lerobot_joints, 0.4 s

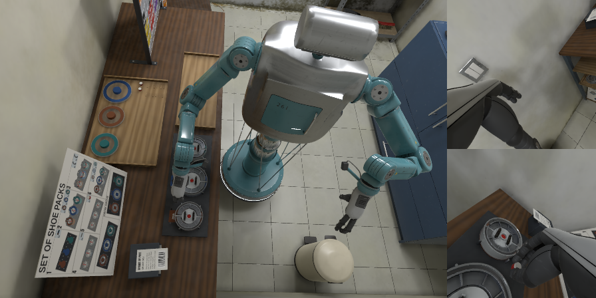R joints 17 34 -11 100 27 -68 15, 504 -333 74, 1 -1 -100, 100 2 1, 8, tips 15 34 124, 24 57 125, 6 57 125. L joints 49 53 -35 129 47 -97 51, 445 251 270, 0 0 -100, -100 0 0, 96, tips 15 12 123, 21 -106 124, 4 -106 125. Torso joints 409. Base. Camera 766 -179 1176, -43 -3 -90, -27 96 9
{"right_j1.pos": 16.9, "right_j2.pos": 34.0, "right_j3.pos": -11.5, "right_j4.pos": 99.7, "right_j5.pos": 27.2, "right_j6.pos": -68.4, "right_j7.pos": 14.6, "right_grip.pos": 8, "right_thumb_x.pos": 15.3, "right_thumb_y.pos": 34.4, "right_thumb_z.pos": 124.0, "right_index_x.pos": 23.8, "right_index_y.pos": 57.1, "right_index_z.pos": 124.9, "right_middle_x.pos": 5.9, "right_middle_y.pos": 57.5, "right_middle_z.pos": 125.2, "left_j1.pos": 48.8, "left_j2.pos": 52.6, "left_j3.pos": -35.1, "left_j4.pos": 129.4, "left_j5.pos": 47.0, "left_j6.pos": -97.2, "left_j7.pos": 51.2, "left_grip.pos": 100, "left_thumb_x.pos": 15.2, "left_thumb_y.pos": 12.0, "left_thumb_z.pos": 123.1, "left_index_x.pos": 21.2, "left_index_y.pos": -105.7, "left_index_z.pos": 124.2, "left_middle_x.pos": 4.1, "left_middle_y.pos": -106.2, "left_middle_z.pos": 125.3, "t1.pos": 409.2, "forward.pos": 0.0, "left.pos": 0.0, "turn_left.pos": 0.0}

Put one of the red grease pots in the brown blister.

{"right_j1.pos": 31.1, "right_j2.pos": 27.5, "right_j3.pos": -20.5, "right_j4.pos": 81.9, "right_j5.pos": 33.3, "right_j6.pos": -62.2, "right_j7.pos": 0.3, "right_grip.pos": 0, "right_thumb_x.pos": 16.5, "right_thumb_y.pos": 43.6, "right_thumb_z.pos": 121.6, "right_index_x.pos": 22.8, "right_index_y.pos": 52.6, "right_index_z.pos": 123.3, "right_middle_x.pos": 6.0, "right_middle_y.pos": 53.0, "right_middle_z.pos": 123.4, "left_j1.pos": 48.7, "left_j2.pos": 52.6, "left_j3.pos": -35.0, "left_j4.pos": 129.5, "left_j5.pos": 47.1, "left_j6.pos": -97.2, "left_j7.pos": 51.3, "left_grip.pos": 100, "left_thumb_x.pos": 15.2, "left_thumb_y.pos": 12.0, "left_thumb_z.pos": 123.1, "left_index_x.pos": 21.2, "left_index_y.pos": -105.7, "left_index_z.pos": 124.2, "left_middle_x.pos": 4.1, "left_middle_y.pos": -106.2, "left_middle_z.pos": 125.3, "t1.pos": 409.2, "forward.pos": 0.2, "left.pos": 0.2, "turn_left.pos": 0.0}
